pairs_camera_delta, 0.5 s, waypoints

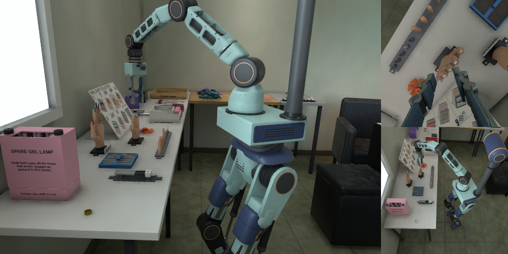R -274 -142 1388, -1 96 27, -63 20 -75, 38. Base. Camera 1255, 1 -96 -27

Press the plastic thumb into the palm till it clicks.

position x=+32 y=+11 z=-13 rotation rx=+0.4 ry=-20.2 rz=-5.8 | base forward=+0 left=+0 turn_left=+0.0
